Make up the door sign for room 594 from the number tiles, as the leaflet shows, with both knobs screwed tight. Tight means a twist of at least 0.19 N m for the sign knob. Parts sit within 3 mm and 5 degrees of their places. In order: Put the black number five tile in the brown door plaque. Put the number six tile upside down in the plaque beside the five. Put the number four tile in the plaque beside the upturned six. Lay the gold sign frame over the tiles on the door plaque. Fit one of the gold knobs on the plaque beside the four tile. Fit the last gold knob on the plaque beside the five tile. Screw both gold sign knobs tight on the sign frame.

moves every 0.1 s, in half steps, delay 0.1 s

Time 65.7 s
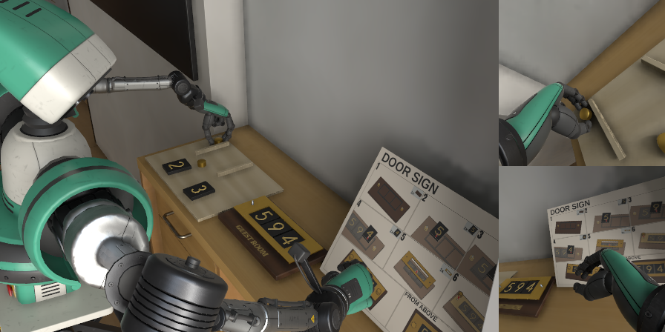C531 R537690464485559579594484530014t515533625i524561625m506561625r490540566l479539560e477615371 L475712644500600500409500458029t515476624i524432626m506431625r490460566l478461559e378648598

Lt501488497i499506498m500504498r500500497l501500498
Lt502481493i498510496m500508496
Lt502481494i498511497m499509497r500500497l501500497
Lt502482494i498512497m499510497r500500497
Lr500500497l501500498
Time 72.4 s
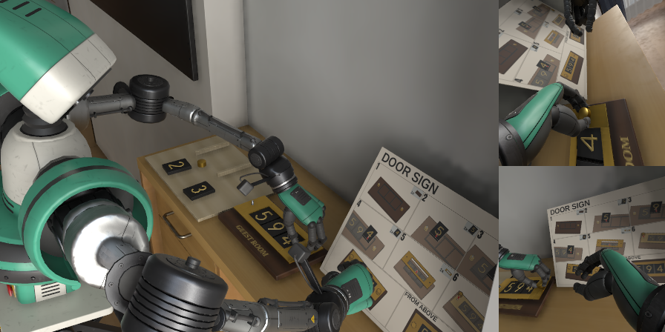C531 R537690464485559579594484530014t515533625i524561625m506561625r490540566l479539560e477615371 L525706508500600501426500567016t516468624i524438625m505438624r490457556l478458551e439646572

L496504499499586504500
L496504499497572505500t501482493m501507498
L493504497498552502500
L493504497498528502500
hold
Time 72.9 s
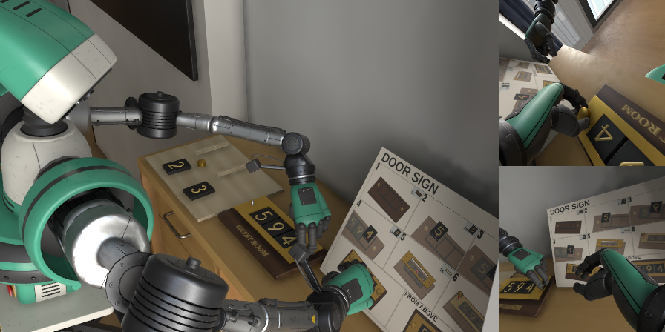C531 R537690464485559579594484530014t515533625i524561625m506561625r490540566l479539560e477615371 L525706508501600500483501598016t514469624i523438625m506438624r490457556l478458551e445651561

Lt504480494i498510497
hold
Lt503487496i499506498m500504498
Lt501497499i500502499m500501499
L496504499502500502500t500501500i500499500m500499500
Lt500501500i500499500m500499500
L496496501t500502500i500498500m500498500
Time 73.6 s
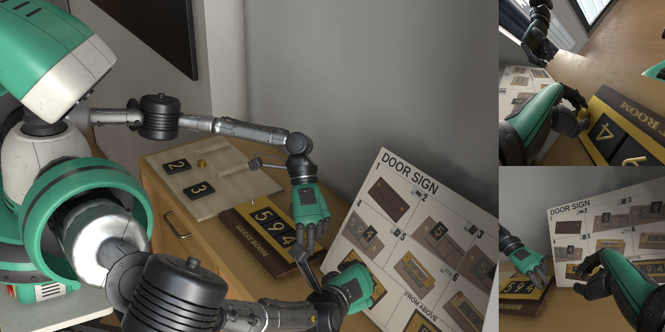C531 R537690464485559579594484530014t515533625i524561625m506561625r490540566l479539560e477615371 L525706508501600499487501599018t513471624i523438625m506436624r490457556l478458551e446651560

L495472505500498502500t500502500i500497500m500498500e498482513
L489450518500490500500t501507500i500493500m500493500r500501502l500501501e487470537
L472452552500470500500t501507500i500492500m500492500r500503503l501502505
L453468585500450500500i500493501m500494501r500502506l500501503
L441484603500440500500t501503501r500501504l501502505
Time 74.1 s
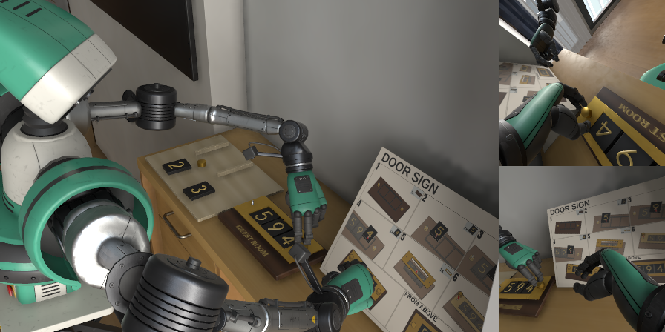C531 R537690463485559579594484530014t515533625i524561625m506561625r490540566l479539560e477615371 L522699512500600500478500597032t514477624i523431625m506429624r490458557l478459552e442647568

L436494608500436500500l500500503
L436500608500436500500r500500502e386480583
L436500608500436500500r500500502l500500502e385474569
L438498608500436500500r500500502e390478552
L438500610498436502500r500500502e390482540
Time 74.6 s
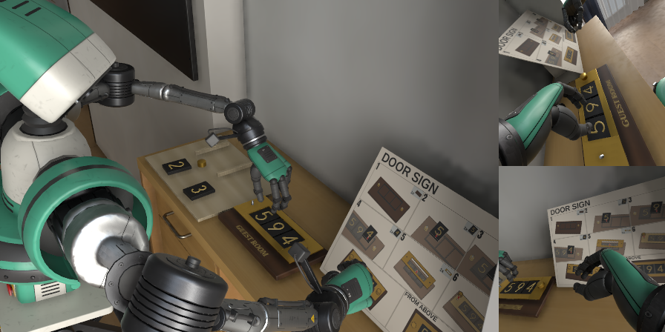C531 R537690464485559579594484530014t515533625i524561625m506561625r490540566l479539560e477615371 L506697540501600501429500570038t515480625i523427626m506427625r490460563l478460557e414643592

L438498610500436502500r500500502l501500501
L436500610500436500500r500500502
L436500610500436500500r500500502
L438500610500436502500l500501501
L438498608502436502500
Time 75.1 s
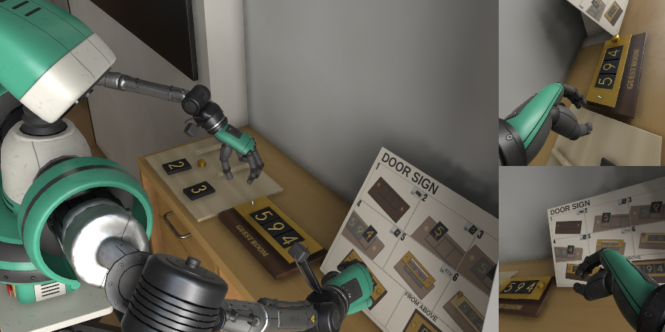C531 R537690464485559579594484530014t515533625i524561625m506561625r490540566l479539560e477615370 L490697569501600499402501520038t515480625i523427626m506427625r490460566l479460559e385639599

L438498608502436502500
L438498610502434500500
L438502610500436500500
L439506606502438502500
L445514594502444502500
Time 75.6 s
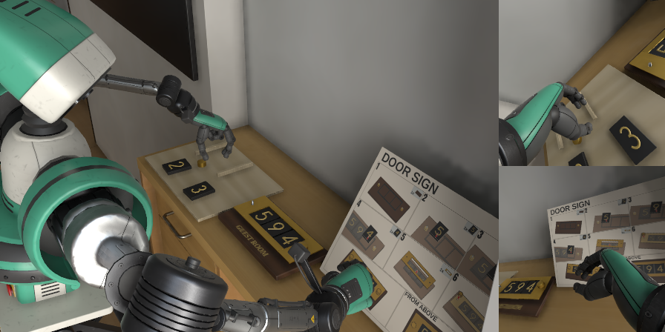C531 R537690464485559579594484530014t515533625i524561625m506561625r490540566l479539560e477615370 L474697598501600499407501462038t515480625i523427626m506427625r490460566l479461560e366637597

L462532565502460502500
L479540537500478502500
L492528514
hold
hold
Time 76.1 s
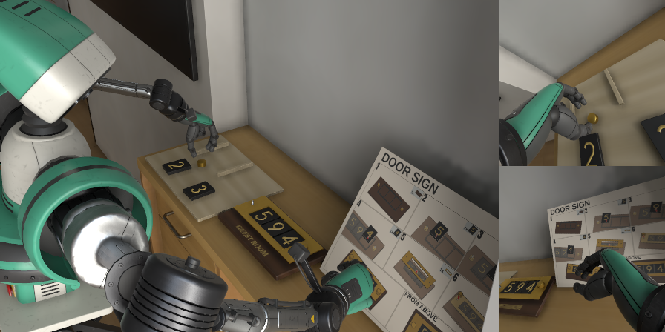C531 R537690464485559579594484530014t515533625i524561625m506561625r490540566l479539560e477615370 L465704613500600499423499436038t515480625i523427626m506427625r490460566l479461560e362637596

hold
hold
hold
L498506498502480500500
L495516497502462498500
L495526495502460498500e522504506
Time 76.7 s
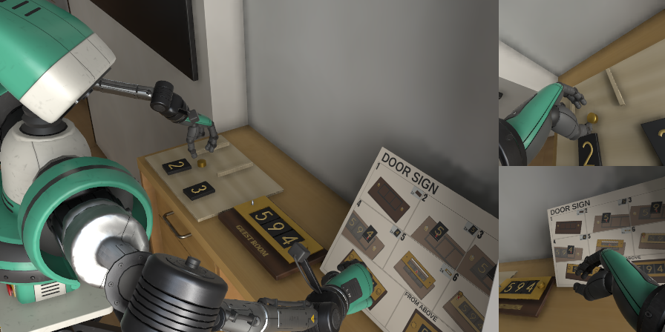C531 R537690464485559579594484530014t515533625i524561625m506561625r490540566l479539560e477615370 L465705613500600500429500430038t515480625i523427626m506427625r490460566l479461560e363637596

L495532497500472500500
L498530498500486502500
L498526498
hold
L500504500
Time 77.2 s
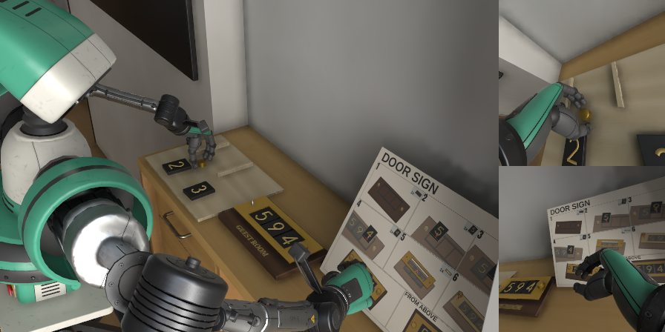C531 R537690464485559579594484530014t515533625i524561625m506561625r490540566l479539560e477615371 L464712612500600500442500418038t515480625i523427626m506427625r490460566l479461560e367639597

hold
L500500500
Lt500496500i500503500m500503500
Lt500490500i500509500m500508500
Lt500488500i500512500m500512500
Lt501496499i500502499m500502499
Lt501489497i500505498m500505498r500500498l500499498
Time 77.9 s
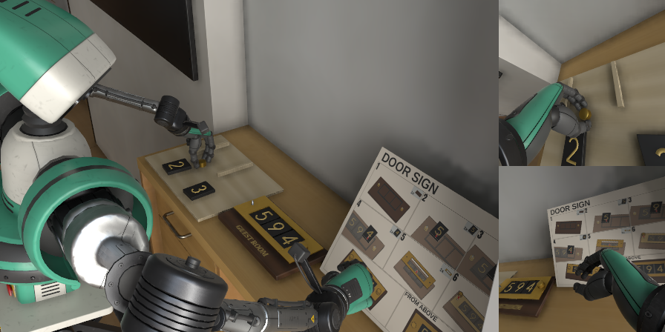C531 R537690464485559579594484530014t515533625i524561625m506561625r490540566l479539560e477615371 L464712612500600500442500418023t515472625i524435626m506434625r490460566l479461560e367639597

Lt502482494i499507497m500507497r500500497l501500497
Lt502479493i499511497m500510497l501500497
Lt502482494r500500497l501499497
Lt502482494i498511497r500500497l501499497
Lr500500497
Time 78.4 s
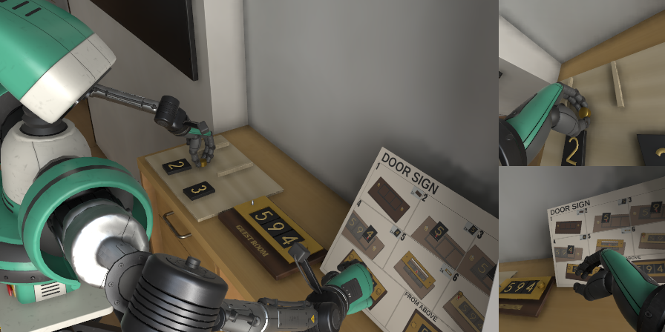C531 R537690464485559579594484530014t515533625i524561625m506561625r490540566l479539560e477615371 L464712612500600500442500418017t515468624i524436625m507436625r490460563l479461557e367639597

Lm499508497r500500497l500500498
R498500500498500498500t500498499i500502500m500502500 L500494500r500500497l500500498
R495500505484496491500t500493499i500507500m500507500 L500474500
R492500510470492481500t500488500i500512500m500512500 L502452498r500499498l500499498
R490498512467490478500 L506448489500496500500
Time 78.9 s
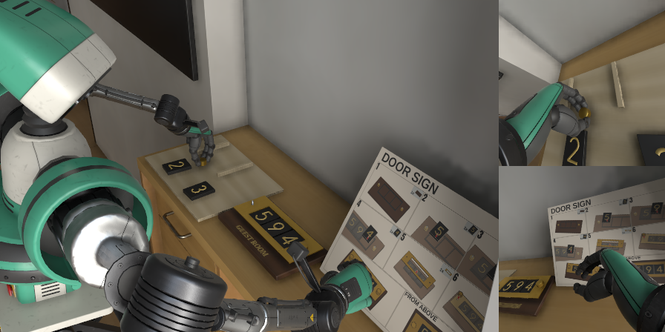C531 R536691464485563576593483532018t515531624i524563625m506563625r490540566l479539560e477614370 L464710612500600500442500419017t515468624i523436625m506437624r490460559l479460553e367639597

R490500510470490479500 L514456477500494500500
R492502510470492481500 L521464470500494500500r499499499l500499499
R492502512472490481500 L522466467500492500500
R490500524470480479500e505534495 L531476449500488500500
R486502535464468481500 L543488426500484500500r500499499
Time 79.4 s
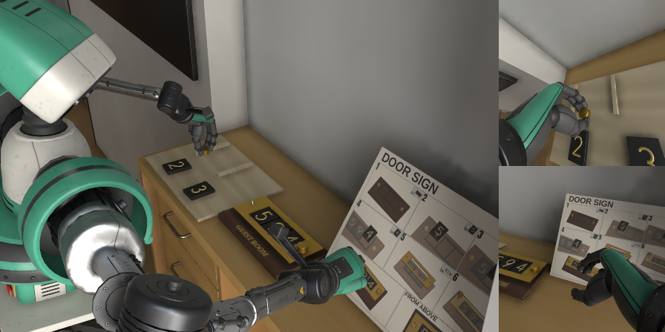C531 R534692466493583555586477545038t515521625i524573625m506573625r490540566l479539560e473620367 L468699606500600500446500416017t515468624i523436625m506437624r490459557l478458551e370638598

R484502546462456483500 L554498410502482500500
R482502556462442485500 L562500398502478500500e612516501
R480498565463434487500 L566500391500476500500e628516489
R479496567465430486500 L568498389500476500500e633518474
R480496565471430485500 L566498389500476500500e633520460
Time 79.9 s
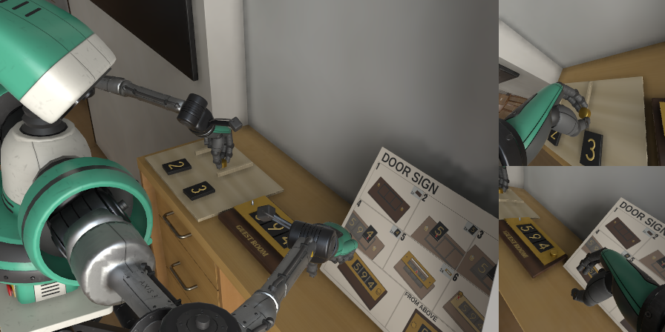C531 R530693478491597521555487583038t515520625i524573625m506573625r490540566l479539560e483639372 L481698583500600500462500408016t515468624i523436625m506437624r490458556l478458551e395641598

R480500565479428486500e557578593 L562498390500478500500e626520447
R484506562486426489500 L556506401500480500500e611520442
R489506559494426491500 L544514424500484500500e584508449
R490510555499426494500 L527520452500490500500e554496465
R492508554501426494500 L512510477e525492483
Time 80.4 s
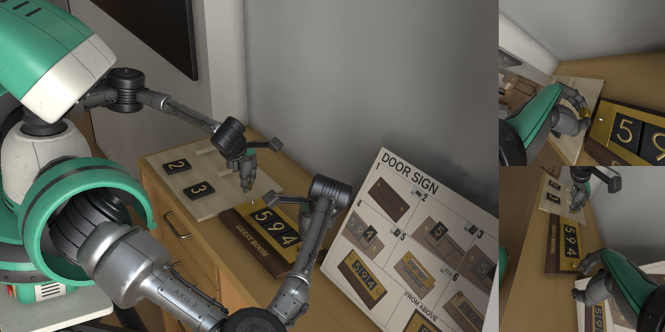C531 R526693493495600500492500600038t515520625i524573625m506573625r490540566l479539560e497660396 L496699557500600500480500402016t515468624i523436625m506437624r490458556l478458551e425646586

R492508554501426494500 Le507496495
R492510553501428496500
R492518544502438498500
R496532531502456498500 Lt501482494r500499500
R499536516502476498500 L500500500
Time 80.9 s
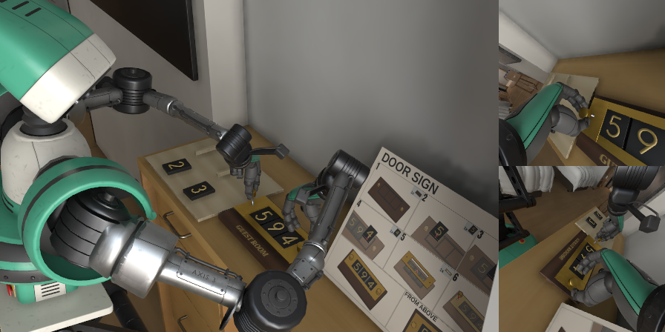C531 R524697507499600500434500575038t515520625i524573625m506573625r490540566l479539560e504664420 L498701554500600500482500402016t515468624i523436625m506437624r490458556l478458551e428645584

R499522506500490498500
hold
hold
R500500500
hold
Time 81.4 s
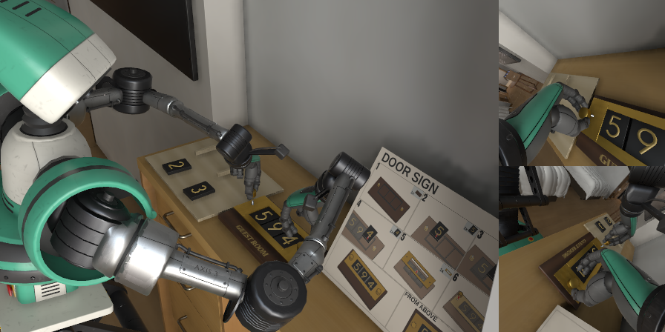C531 R524702509500600500426500567038t515520625i524573625m506573625r490540566l479539560e504665425 L498701554500600500482500402016t515468624i523436625m506437624r490457556l478458551e427645584

hold
hold
R502512498 L502508500
R504524497 L504516499
R504528497 L504520497
R502522500 L504518497
